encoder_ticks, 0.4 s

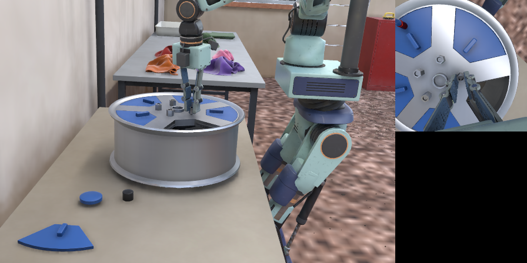R joints -84 60 -73 113 60 66 108, 392 215 212, -6 -9 -99, -82 57 0, 18. Torso joints 385. Base. Camera 380 1481 567, -1 -94 -33, -100 -1 5
1088,2730,1223,3337,2735,2797,3281,18,385,0,0,2048

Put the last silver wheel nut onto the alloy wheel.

1078,2704,1237,3353,2715,2751,3153,30,385,0,0,2048
